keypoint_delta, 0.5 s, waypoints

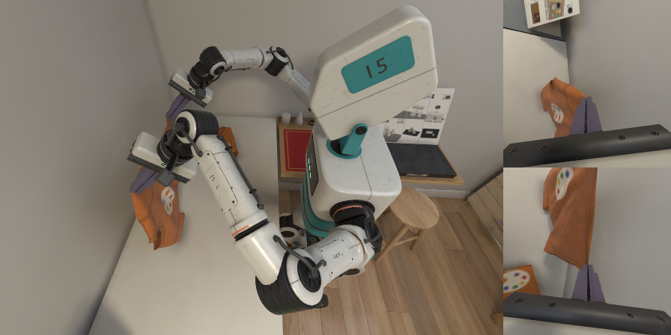R -279 507 664, -66 75 0, -75 -66 0, 2. L -271 463 323, -68 73 0, -73 -68 -5, 2. Base. Camera 1675, 1 77 64, 100 -1 0

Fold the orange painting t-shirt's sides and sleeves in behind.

R516521500514509500519518500 L518519500520520501516511500 B500500500
